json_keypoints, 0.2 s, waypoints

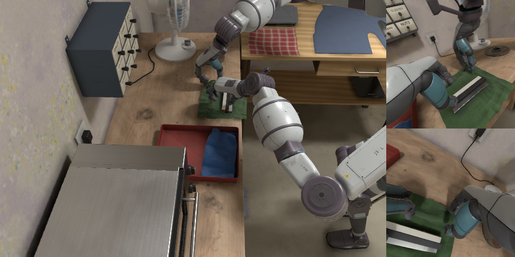R 764 -204 872, -24 8 -97, 95 -17 -25, 43, tips 21 26 153, 30 90 155, 6 90 155. L 710 -75 881, 12 -29 -95, -92 33 -22, 42, tips 21 -27 153, 30 -89 154, 6 -90 154. Base. Camera 700 984 1855, 9 -67 -74, -100 -9 -4
{"right": {"points": [792.4, -212.8, 988.4, 733.6, -198.1, 880.0, 794.1, -209.1, 864.3], "thumb": [21.1, 26.4, 152.9], "index": [30.0, 89.9, 154.8], "middle": [6.0, 90.4, 154.6]}, "left": {"points": [695.3, -39.5, 994.6, 681.0, -64.5, 874.0, 738.3, -84.8, 887.6], "thumb": [20.9, -26.9, 153.0], "index": [29.9, -89.4, 154.5], "middle": [5.7, -89.9, 154.5]}, "base": [0.0, 0.0, 0.000]}

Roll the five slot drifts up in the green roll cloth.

{"right": {"points": [754.6, -203.6, 998.1, 714.1, -193.9, 881.2, 777.2, -194.1, 876.4], "thumb": [21.3, 26.1, 152.9], "index": [29.9, 90.0, 154.8], "middle": [6.0, 90.5, 154.6]}, "left": {"points": [675.5, -37.4, 997.8, 669.0, -63.4, 876.7, 726.2, -83.9, 894.5], "thumb": [21.0, -26.0, 153.1], "index": [29.8, -89.9, 154.4], "middle": [5.8, -90.4, 154.4]}, "base": [0.2, -0.1, 0.000]}
